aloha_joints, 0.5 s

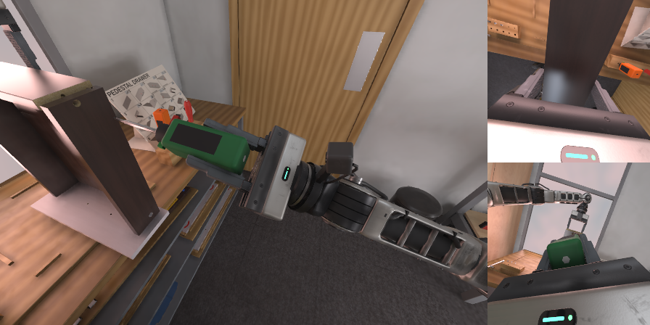R joints 31 45 -51 139 4 -1 20, 326 23 398, 27 89 36, 75 -43 50, 42. L joints 125 41 -110 53 -74 109 -108, 520 386 434, 1 3 -100, 89 -45 -1, 87. Torso joints 480. Base. Camera 126 -7 541, 75 -8 -66, -10 -99 0
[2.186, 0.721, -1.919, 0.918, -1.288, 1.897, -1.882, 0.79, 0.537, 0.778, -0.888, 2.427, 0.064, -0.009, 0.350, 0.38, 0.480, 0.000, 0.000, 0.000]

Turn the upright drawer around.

[2.176, 0.758, -1.915, 0.983, -1.295, 1.865, -1.860, 0.60, 0.526, 0.779, -0.881, 2.432, 0.062, -0.005, 0.347, 0.29, 0.481, 0.000, 0.000, 0.000]
